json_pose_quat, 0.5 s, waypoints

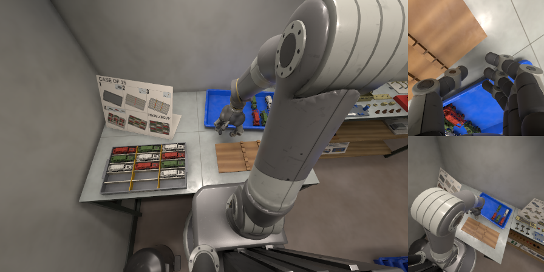R 459 -10 105, 4 6 -100, 66 75 7, 29, tips 0 -27 176, 30 25 178, 0 25 179, -30 25 178. Base. Head -5 57. Camera 10 151 770, 54 -4 -84, -8 -100 0
{"arm": {"position": [0.459, -0.010, 0.105], "rotation": [0.010, 0.353, 0.935, 0.036], "gripper": 0.029, "thumb": [0.000, -0.027, 0.176], "index": [0.030, 0.025, 0.178], "middle": [0.000, 0.025, 0.179], "ring": [-0.030, 0.025, 0.178]}, "base": [0.000, 0.000, 0.000], "head": [-0.081, 1.001]}

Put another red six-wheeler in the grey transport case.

{"arm": {"position": [0.558, -0.173, 0.099], "rotation": [-0.001, 0.104, 0.994, 0.019]}}
